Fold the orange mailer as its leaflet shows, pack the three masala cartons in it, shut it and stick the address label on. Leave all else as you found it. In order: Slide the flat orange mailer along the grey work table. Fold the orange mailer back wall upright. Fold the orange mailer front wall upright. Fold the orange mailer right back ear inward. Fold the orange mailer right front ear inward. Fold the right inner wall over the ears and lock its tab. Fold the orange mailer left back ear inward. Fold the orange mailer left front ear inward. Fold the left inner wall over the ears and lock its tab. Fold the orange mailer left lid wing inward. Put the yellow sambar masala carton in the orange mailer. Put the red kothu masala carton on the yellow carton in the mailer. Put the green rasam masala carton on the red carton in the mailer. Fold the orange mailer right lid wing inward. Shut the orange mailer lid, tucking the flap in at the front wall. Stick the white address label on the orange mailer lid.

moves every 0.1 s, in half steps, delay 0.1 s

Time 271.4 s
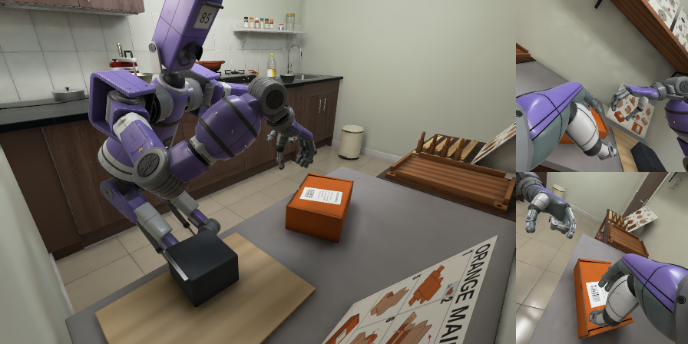C524 R519565418495600507586501551056t515511625i521583626m504583626r488581622e444558383 L517566464457526413412512547041t515492625i515415625m506456574r490460567e495548587

R490488496501502501500t500482500i500518500m500518500r500517499
Rt501484499i500517498m500518499r500521499
Rt500488498
hold
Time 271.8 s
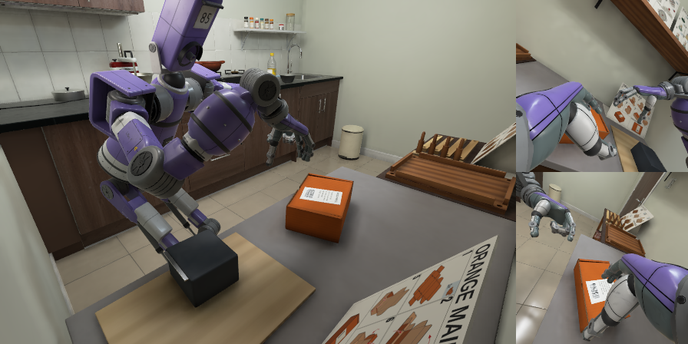C524 R518563417494600507587501550096t515491624i521604624m504604625r487605622e444558382 L517566464457526413412512547041t515492625i515415625m506456574r490460567e495548587

Rt500497499m500502500
R500500500 L499500501
hold
hold
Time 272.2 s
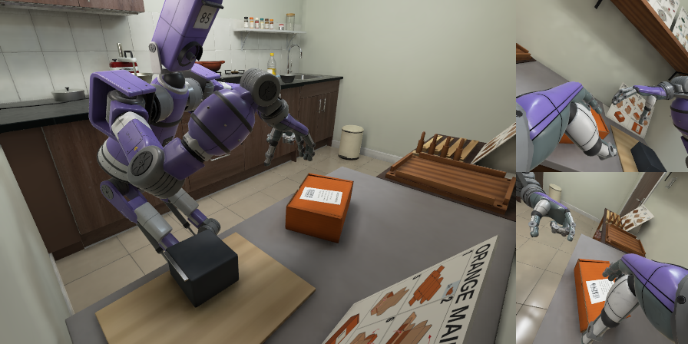C524 R518563417494600507587502550096t515488623i521606624m504606625r487607621e444558382 L517566464457526413412512547041t515492625i515415625m506456574r490460567e495548587

hold
hold
hold
hold
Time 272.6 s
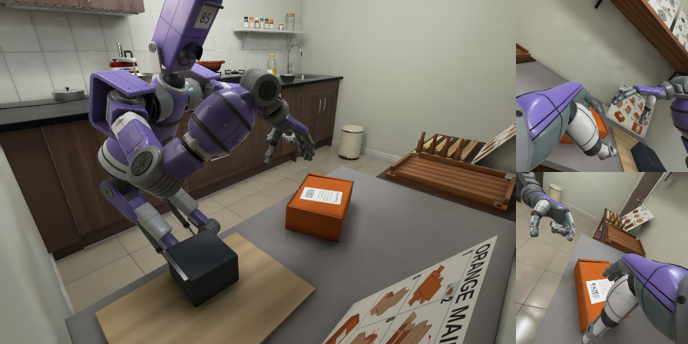C524 R518563417494600507587502550096t515488623i521606624m504606625r487607621e444558382 L517566464457526413412512547041t515492625i515415625m506456574r490460567e495548587

hold
hold
hold
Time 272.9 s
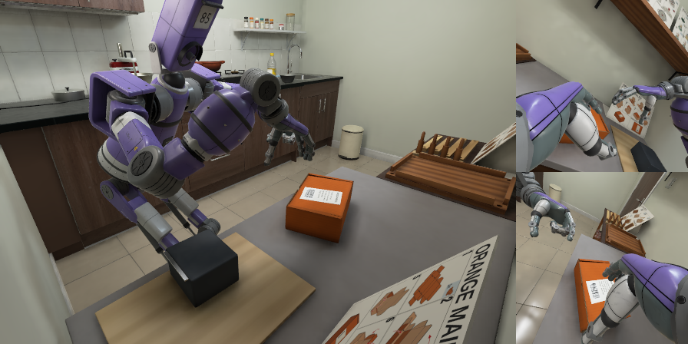C524 R518563417494600507587502550096t515488623i521606624m504606625r487607621e444558382 L517566464457526413412512547041t515492625i515415625m506456574r490460567e495548587

hold
hold
hold
hold
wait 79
done
